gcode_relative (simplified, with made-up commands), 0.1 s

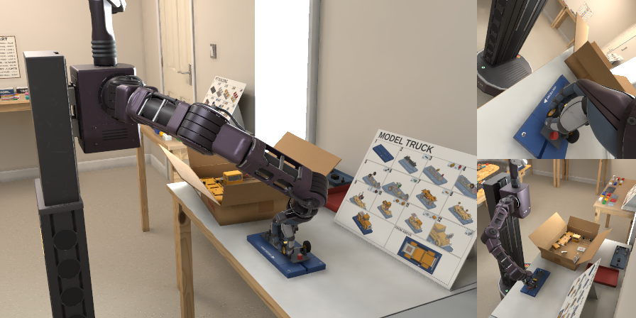R 359 -445 51, 6 1 -100, -7 100 1, 18, tips 12 23 105, 20 48 104, 5 58 105, -8 36 47, -18 35 42. Base. Camera -168 -1348 575, 40 87 -28, 91 -42 -1

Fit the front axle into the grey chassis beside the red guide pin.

G91 G1 X-0.2 Y-0.3 Z-1.4 A0.0 B0.0 C0.0 S2.8
